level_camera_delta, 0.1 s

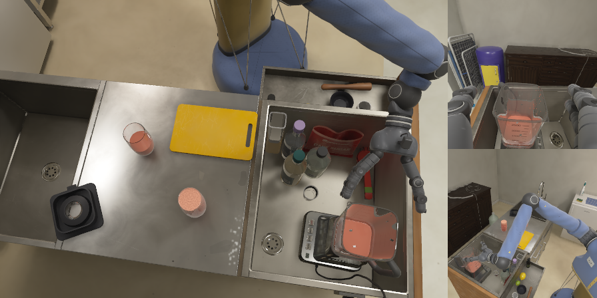R 340 965 195, -21 34 -92, -98 0 22, 152, tips 0 -92 177, 15 91 178, -15 90 178. Camera 2041, -6 94 33, 100 6 0

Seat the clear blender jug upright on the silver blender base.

done
